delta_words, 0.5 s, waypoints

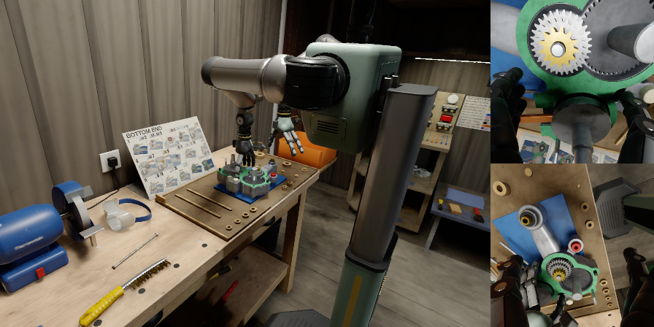R 180 430 1169, 1 100 -1, 62 -2 -79, 126, tips 0 -75 145, 23 103 129, 0 74 147, -23 103 129. L 14 530 1143, 1 100 1, -37 1 -93, 124, tips 0 73 144, 23 -69 147, 0 -69 146, -23 -70 146. Base. Camera 632, 2 40 92, 100 -4 0

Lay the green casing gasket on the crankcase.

R right 0t500500500i500500500m500499500r500500500 L up 54 away 1 tipaway 0 close 2t500498501i500499500m500500500r500500500 B500500500
